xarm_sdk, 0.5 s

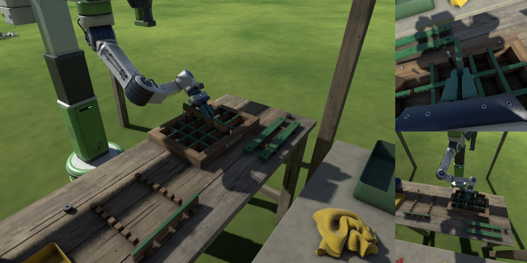R 772 228 131, 74 -10 -66, -13 -99 0, 11. Base. Camera 1451 -672 748, -55 65 -53, 77 63 -2
arm.set_servo_cartesian([772.3, 228.5, 131.2, -180.0, -48.4, -7.6])
arm.set_gripper_position(103)
base.move(0.0, 0.0, 0.0)

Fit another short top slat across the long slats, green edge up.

arm.set_servo_cartesian([765.4, 257.9, 100.5, -179.8, -48.2, -3.0])
arm.set_gripper_position(3)
base.move(0.0, -0.1, 0.0)
